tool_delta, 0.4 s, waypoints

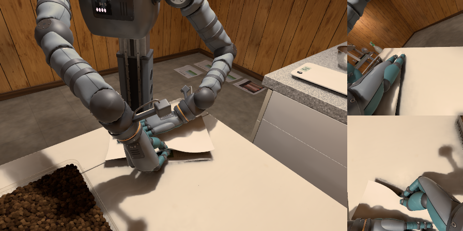R -1 412 395, 41 58 71, 17 71 -68, 0, tips 15 39 125, 23 49 125, 4 46 124, -11 42 119, -28 49 109. L -48 477 488, -27 96 -13, 94 29 20, 34, tips 55 -104 75, 24 -147 92, 4 -157 97, -18 -146 95, -40 -124 85. Camera 1192, 3 60 80, 100 -6 0

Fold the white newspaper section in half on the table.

R495503503500500501500t503527489i497486493m500497498r499506502 L502503506497501501484t500500500i506507508m500506507r500502503l500499499
